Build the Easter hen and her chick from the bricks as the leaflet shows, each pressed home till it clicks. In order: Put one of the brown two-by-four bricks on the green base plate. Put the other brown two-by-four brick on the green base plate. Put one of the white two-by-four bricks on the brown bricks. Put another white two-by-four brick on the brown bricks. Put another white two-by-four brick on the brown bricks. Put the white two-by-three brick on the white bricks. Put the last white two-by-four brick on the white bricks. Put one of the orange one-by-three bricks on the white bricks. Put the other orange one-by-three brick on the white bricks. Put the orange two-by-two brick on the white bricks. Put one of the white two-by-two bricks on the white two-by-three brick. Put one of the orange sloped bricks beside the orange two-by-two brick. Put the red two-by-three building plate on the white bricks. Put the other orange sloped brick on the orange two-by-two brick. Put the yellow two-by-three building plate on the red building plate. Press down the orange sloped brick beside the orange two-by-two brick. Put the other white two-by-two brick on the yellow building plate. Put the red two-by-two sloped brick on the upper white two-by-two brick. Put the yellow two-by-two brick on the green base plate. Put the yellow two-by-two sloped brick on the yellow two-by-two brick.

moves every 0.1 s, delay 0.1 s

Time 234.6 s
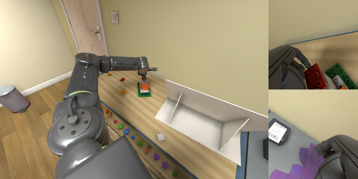C542 R644560224500600500581500558081t513490603i518589604m503590605r489590602l476588586e585514146 L519619411510600502502501400026t512486590i513431591m505462553r491464547l482465543e452557348 E555542

L499500500
L500498499
L500495498500498500500
L501494497500496499500
L501496497500496499500
L500500497
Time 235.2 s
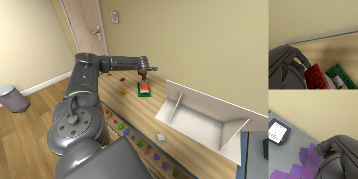C542 R644560224500600500581500558081t513490603i518589604m503590605r489590602l476588586e584514146 L519618411510599502505501400026t513486591i513432591m505462553r491464547l482465543e452557348 E555542

L500503498
L500504499
L500503499
hold
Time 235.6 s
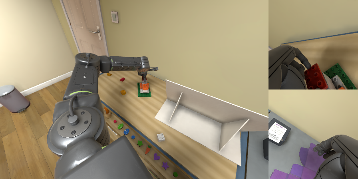C542 R644560224500600500581500558081t513490603i518589604m503590605r489590602l476588586e584514146 L519618411510599502506501400026t513486591i513432591m505462553r491464547l482465543e452557348 E555542

hold
L499503499501500500500t503486496i502515495r500499500
L499505499502500500500t503485496i502516494l500499500
L499507499503500500500t503484496i503517494
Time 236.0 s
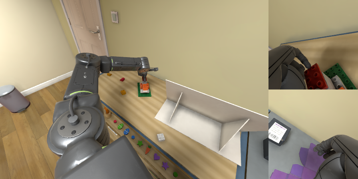C542 R644560224500600500581500558081t513490603i518589604m503590605r489590602l476588586e584514146 L519619411510599502506502400026t513486590i513432591m505462553r491464547l482465543e452557348 E555542

L499509499i502517494
L499510499
L500511499
hold
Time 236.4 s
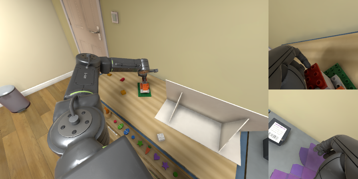C542 R644560224500600500581500558081t513490603i518589604m503590605r489590602l476588586e585514147 L520620411510599505506504400026t513485590i513431591m505462553r491464547l482464543e452558349 E555542

L499509500
hold
hold
L499505499500500500500t500492499i501510499
L499502499t499500500i500500501
